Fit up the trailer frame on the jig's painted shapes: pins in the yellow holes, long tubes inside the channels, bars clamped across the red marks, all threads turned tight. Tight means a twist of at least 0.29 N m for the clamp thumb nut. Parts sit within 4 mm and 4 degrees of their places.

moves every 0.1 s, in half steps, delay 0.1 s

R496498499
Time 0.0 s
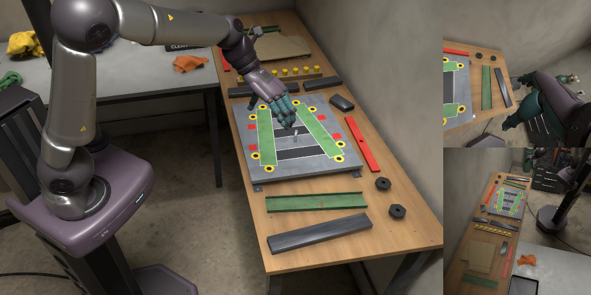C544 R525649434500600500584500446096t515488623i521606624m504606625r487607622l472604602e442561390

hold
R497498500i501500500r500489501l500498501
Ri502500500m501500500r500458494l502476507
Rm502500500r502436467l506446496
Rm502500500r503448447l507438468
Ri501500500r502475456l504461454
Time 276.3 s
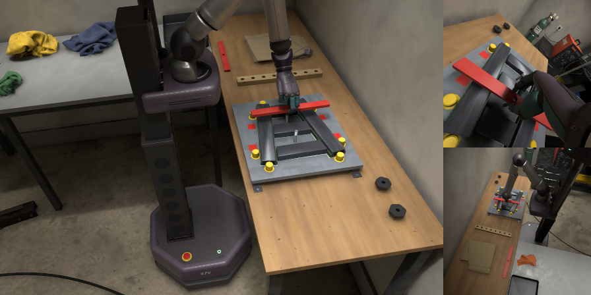C544 R555712521501600500517500401024t516527624i523566626m506565625r490543556l478542550e528579522

hold
hold
R498494499502500501500
hold
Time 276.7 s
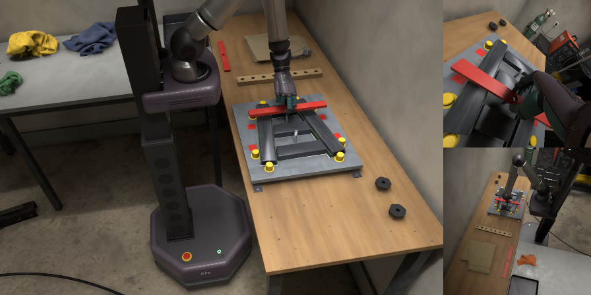C544 R553713521500600500514500401024t515527624i523566626m506566625r490543556l478542550e529579523

hold
hold
R500494497500502500500
R500496497501502498500
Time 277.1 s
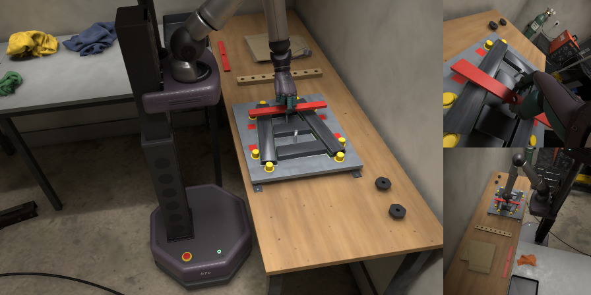C544 R553713521500600500514500401024t515527624i523566626m506566625r490543556l478542550e529579522

R500498497
R498500499
R497502497
R498506499
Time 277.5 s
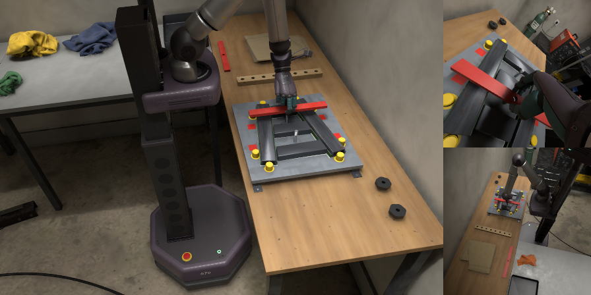C544 R554713521500600501513501401024t515527624i523566626m506566625r490543556l478542550e529579522

R497508497
R498508499
R497508497
R498508499
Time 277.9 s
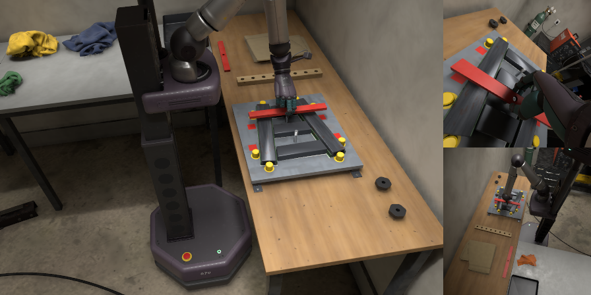C544 R554716521500600501513501401024t515527624i523566626m506566625r490543556l478542550e530581523

R497508497
R498508499
R498508499
R498510499
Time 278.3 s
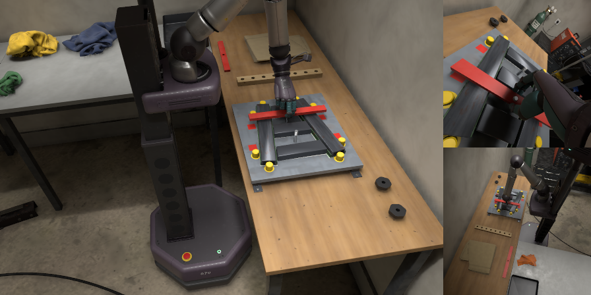C544 R553718521500600501513501401024t515527624i523566626m506566625r490543556l478542550e532583524

R497510497
R497506497
hold
R498496499
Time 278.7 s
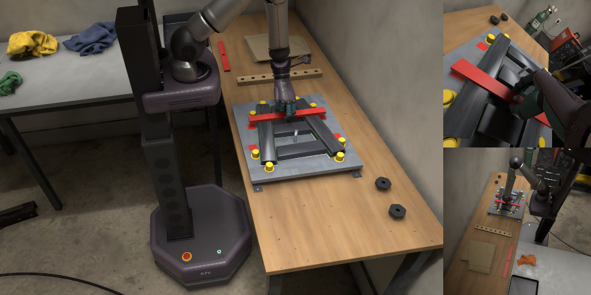C544 R553721521500600501513501401024t515527624i523566626m506566625r490543556l478542550e534585524

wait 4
R500496497
hold
hold
R498502499t501521494i499489497m500490496
Rt500502500i500499500m500499500
R498500499t500498500i500502500m500502500
Rt500497500i500504500m500504500
Rt500493500i500507500m500508500r500499502l500499501
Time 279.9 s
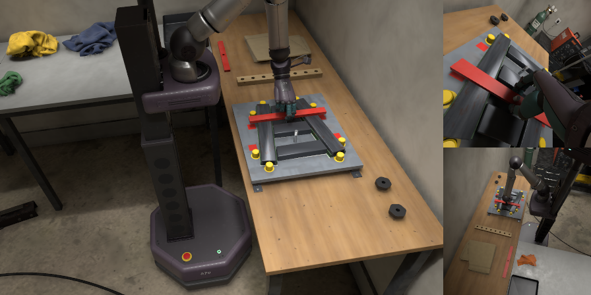C544 R554721521501600501513501401027t514525625i524567626m506567625r490543556l478542550e534585524

Ri500507500m500507500r500499504l500499503
Rt501497500i500503500m500503500l501498506
Rr500499506
Rl500499502
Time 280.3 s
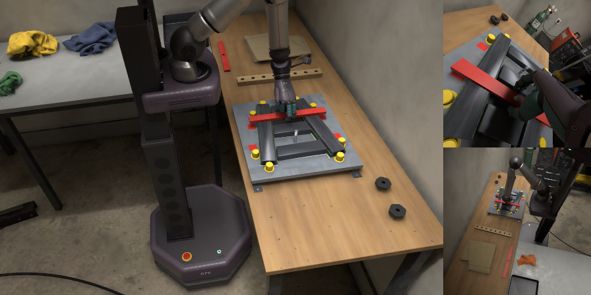C544 R554721521501600501513501401040t514519624i524574626m506574625r490542559l478540553e534585524

Rt500501500r500500503l500500502
Rr500500502
R497498497r500500502
R497492497l500500502
R497482497r500500502
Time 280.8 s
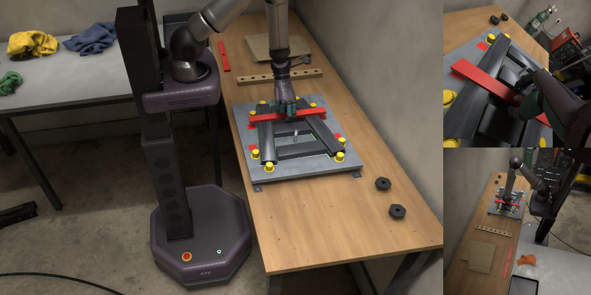C544 R554721521500600501513501401038t515520624i524573626m506573625r490541564l478539557e534585524

R497464503t500497500i500503500m500503500r500499501
R493442515500496500500l501500501
R486438530500492500500
R478456545500486500500
